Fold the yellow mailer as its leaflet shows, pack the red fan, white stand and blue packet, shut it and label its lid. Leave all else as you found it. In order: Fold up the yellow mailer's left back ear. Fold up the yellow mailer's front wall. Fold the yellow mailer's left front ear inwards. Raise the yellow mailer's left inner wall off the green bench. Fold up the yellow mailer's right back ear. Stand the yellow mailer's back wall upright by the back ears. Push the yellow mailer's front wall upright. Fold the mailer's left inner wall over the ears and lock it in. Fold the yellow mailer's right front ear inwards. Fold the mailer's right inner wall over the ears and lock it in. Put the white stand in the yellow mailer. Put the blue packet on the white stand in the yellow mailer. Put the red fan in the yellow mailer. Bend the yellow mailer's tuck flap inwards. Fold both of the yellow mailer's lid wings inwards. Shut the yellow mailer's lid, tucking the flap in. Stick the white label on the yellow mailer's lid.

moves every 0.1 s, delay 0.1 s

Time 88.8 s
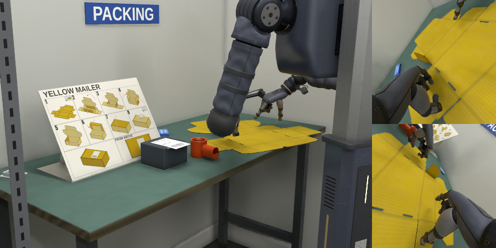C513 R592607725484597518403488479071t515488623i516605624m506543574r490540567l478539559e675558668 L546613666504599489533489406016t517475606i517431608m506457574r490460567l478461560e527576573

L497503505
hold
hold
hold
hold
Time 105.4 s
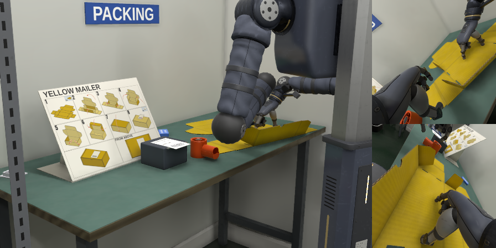C513 R585618707499600501410499457066t516490622i516599625m506543574r490540567l478539559e664560671 L556595649489597522543524413042t515492617i515415618m506456575r490460567l478461560e533575548

Rt500503501i502494502 L514527497500489500500e526503495
Rt500502501i502494502 L506531504500493500500e514502500
Ri502493502 L498529509500497500500
L497519514
L501506519
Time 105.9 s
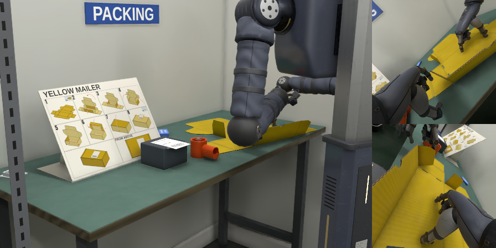C513 R585618707498600501410499457065t515490623i515598626m506543574r490540567l478539559e664560671 L560608650486597521553525419042t515492617i515415618m506456575r490460567l478461560e541576549

L508498523
L512497524
L515498522
L518500519
L521502514e515502517
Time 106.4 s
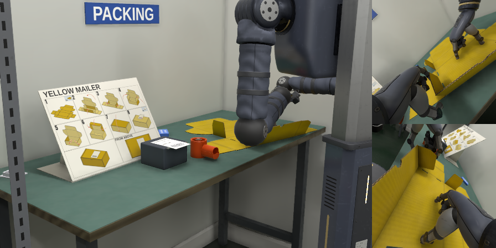C513 R584618707498600501410499457065t515490623i515598626m506543574r490540567l478539559e664560671 L567607661486597521553525419042t515492617i515415618m506456575r490460567l478461560e549578560

L523504510
L524506505
L524508501
Rt500502500 L522508497
L518508494
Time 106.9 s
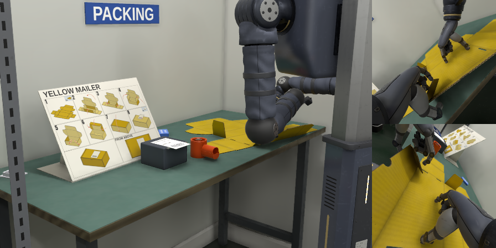C513 R585618707498600500410499457065t515490623i515598626m506543574r490540567l478539559e664560671 L581610662486597521553525419042t515492617i515415618m506456575r490460567l478461560e557579564

L507505497m500501499
L491498505
L478494508
Rt501501500 L472493506
L472494502e481501497
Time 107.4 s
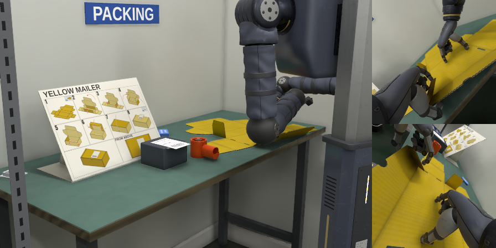C513 R585618707498600501410499457065t515491623i515598626m506543574r490540567l478539559e664560671 L575608663486597521553525419042t515492617i515415618m506457574r490460567l478461560e554579563

L474496498e481500495
L478498494t500499501e483499491
L481499491
L486498489
Rt500502500 L490494488
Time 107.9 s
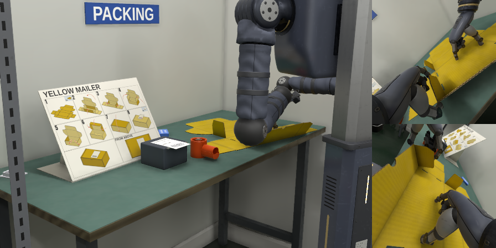C513 R585618707498600501410499457065t516491623i515598626m506543574r490540567l478539559e664560671 L564606659486597521553525419041t515492618i515414618m506457574r490460567l478461560e546578558

L495487486
L499478484
L502474486
L503477489
L502485494
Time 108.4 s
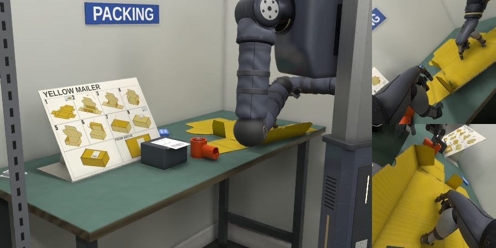C513 R585618707498600501410499457065t515491622i515598626m506543574r490540567l478539559e664560671 L564595650486597521553525419041t515492618i515414618m506457574r490460567l478461560e546577552

L501494498
Le498501502
hold
hold
hold
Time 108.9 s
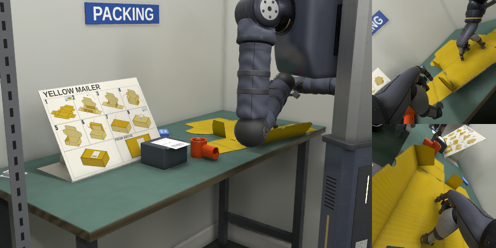C513 R585618707498600501410499457065t516491623i515598626m506543574r490540567l478539559e664560671 L565593649486597521553525419041t515492618i515414618m506457574r490460567l478461560e546577552

hold
hold
Rt501502501
hold
hold
Rt501501500
hold
hold
Rt502501500
hold
hold
Rt503501500
hold
hold
hold
hold
Rt502500500
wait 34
Ri501494501
hold
hold
hold
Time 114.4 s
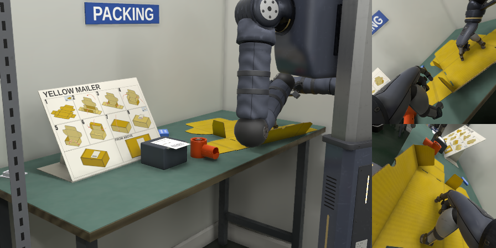C513 R584618707498600501410499456065t517491622i515598626m506543574r490540567l478539559e664560671 L565593649486597521553525419041t515492618i515414618m506457574r490460567l478461560e546577552

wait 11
Ri502494502
hold
L499503501501500501500t500494491i501509489
Ri502494501 L500505498503500503500t501489489i501512490
Ri502495501 L502508496505500504500t501490491i501510493
Ri502496501 L503510494507500506500t501491496i501509498
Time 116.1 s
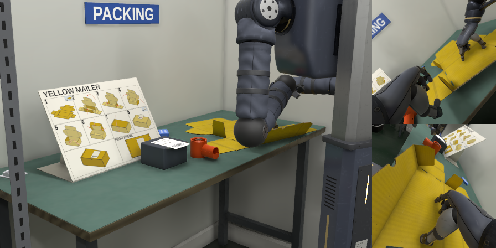C513 R584618707498600500410499456065t517491622i515598626m506543574r490540567l478539559e664560671 L565595648482595525552531420025t516482608i516426608m506457574r490460567l478461560e545577549

L503510494508500507500t502490499i501506500
L502511494508500506500i501505500
L501513496507500506500t500501500i501502499r500500499
Ri501497500 L499515500505500505500t500496497i502511495m500499498r500500497l501499498
L497516504503500503500t500500499i500502500m500499501r500500499l501500500
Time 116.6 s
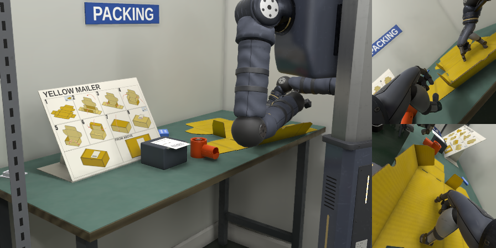C513 R585618707498600501410499457065t517491622i515598626m506543574r490540567l478539559e664560671 L566601646471588538547547425012t517473606i518436606m506457573r490460565l479461559e543575544

L494516508t500498500m500500501r500500501
Ri502497501 L493515510t500495499i500504499m501500500r501500500l500500499
Ri502496501 L493515510t500499501i499499501m500500501r500500501l499500500
Ri502495501 L494513509m500500501l500500501
Ri502494502 L495511508i499496501l500500501
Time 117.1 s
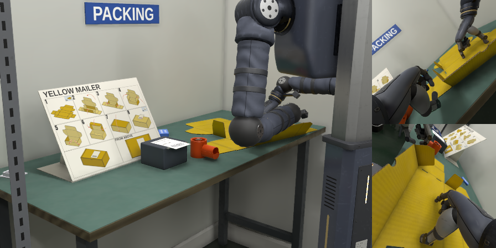C513 R584618707498600501410499456065t518491622i515598625m506543574r490540567l478539559e664560671 L563609650471587539547549426009t517470606i518436608m506457575r490460566l479461560e541575546

L501508509e500502509
Ri502493502 L510504512500500500500
L515501516
L516499519499502501500
L513498519498506502500
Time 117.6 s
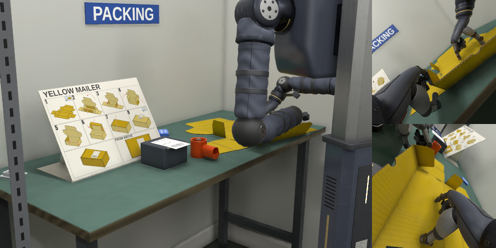C513 R584618707498600501410499457065t518491622i516598626m506543574r490540567l478539559e664560671 L569610657470587539544549425010t517471607i517435608m506457575r490460566l478461560e546577553

L509498517496511502500
L505499514494515502500
L502499511494516503500
Ri501494501 L501499510494516503500
L501500509493516503500e476498511
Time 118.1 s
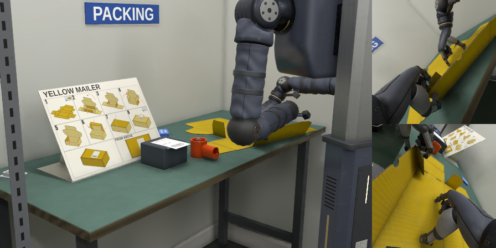C513 R584618707498600501410499457065t518491622i515597626m506543574r490540567l478539559e664560671 L572609663476590537519542411011t517472607i517435608m506456575r490460566l478461560e539578558

L501500509493516502500
L501501509492516501500t500499499
L501501508492516500500
L501500508492516499500t500499498
L501500508492516499500
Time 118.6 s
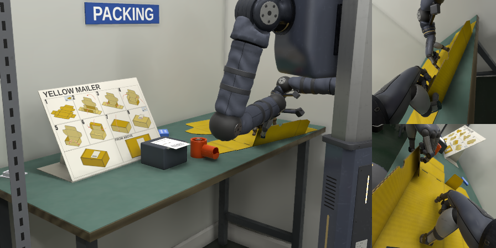C513 R584618707498600501410499457065t518491622i515598626m506543574r490540567l478539559e664560671 L573609666485594530490529405012t518472607i517435608m506456575r490460566l478461560e526575566

L501501507492516499500t499498498m500500499
Ri502494501 L501500506493515499500t499498499
L501500506493512499500
Ri502494502 L497500502496505500500i500501500
L489499494501495500500m500500501
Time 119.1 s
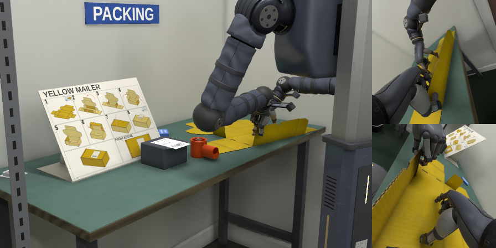C513 R584618707498600500410498457065t518491622i515598626m506543574r490540567l478539559e664560671 L573609666490597523473520406011t518471606i517434608m506456574r490460566l478461560e516572574

L483499488504489500500
Ri502494501 L480499487505487500500t498499500e502501473
L480498490506488501500e502500477
Ri502495501 L483498493505490502500
L487498495504493502500t500500501
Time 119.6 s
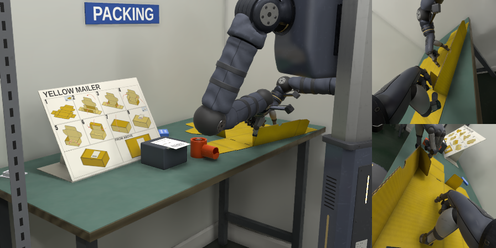C513 R584618707498600500410499457065t518491622i516598626m506543574r490540567l478539559e664560671 L565607661484594530492529405009t516470606i517435608m506456574r490460566l478461560e518572561

L489498497504495501500t501501501
Rt500501500 L493491496503498501500
Ri502495501 L497480495
L499475495500501501500
L499476495499502501500
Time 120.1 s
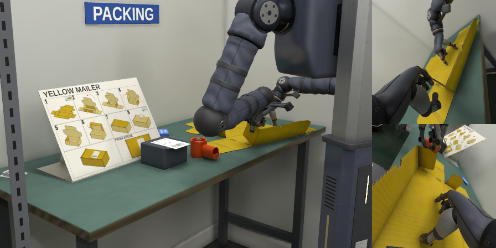C513 R585618707498600501410499457065t518491622i515598626m506543574r490540567l478539559e664560671 L562598657481592533494533406010t517471607i518435608m506456574r490460566l478461560e517571557

L499483497
L500492500499501500500
hold
L499501502
Ri502494502
hold
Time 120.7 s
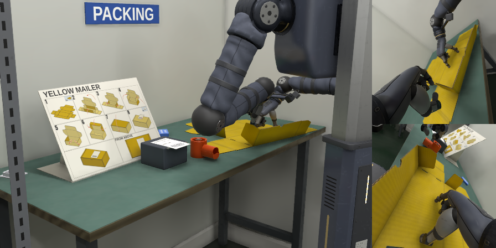C513 R585618707498600501410499457065t518491622i515598626m506543574r490540567l478539559e664560671 L562594656481593533492532406010t517471607i518435608m506456574r490460566l478461560e516571557

hold
Ri502494501
Ri502495501
Rt499501501i502496501
Ri502496501
Rt499501500
Ri502497501
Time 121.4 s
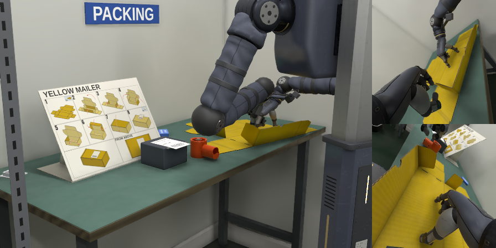C513 R585618707499600501410499457064t518491623i515598626m506543574r490540567l478539559e664560671 L562594656481593533492532406010t517471607i518435608m506456574r490460566l478461560e516571557

hold
hold
Ri502497500
Ri502498500
hold
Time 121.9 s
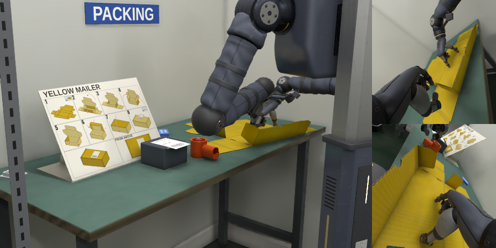C513 R585618707499600501410499457065t518492622i515599625m506543574r490540567l478539559e664560671 L562594656481593533492532406010t517471607i518435608m506456574r490460566l478461560e516571557

hold
Ri502496501
hold
Ri502495502
Ri502494502
Ri502494502
Ri502494501
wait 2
L492501514498504499500t500504500i500496500
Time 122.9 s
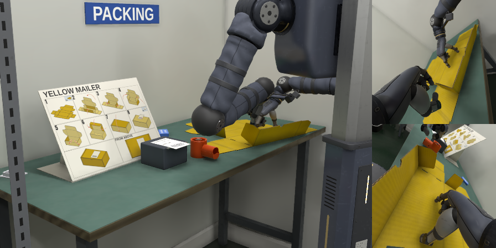C513 R585618707498600501410499457065t518491622i515598625m506543574r490540567l478539559e664560671 L562594656481593533492532406010t517471607i518435608m506456574r490460566l478461560e516571557

Ri502493502 L485500526495509498500e473489527
Rt499501500 L479500536493513497500e464482537
L476500541492515496500e462477541
L475499543492516496500e464472542
L474498543492516496500
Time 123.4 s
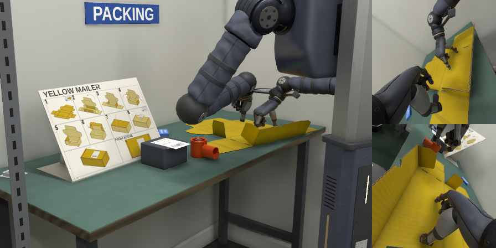C513 R585618707498600501410499457065t518491622i515598626m506543574r490540567l478539559e664560671 L553594672491596526474523406016t517475607i517431608m506456575r490460566l478461560e499561576

L474498543492516496500
L475499543492516496500
L474503542492515496500
Ri502494501 L475509538493514496500
L482521523495509497500
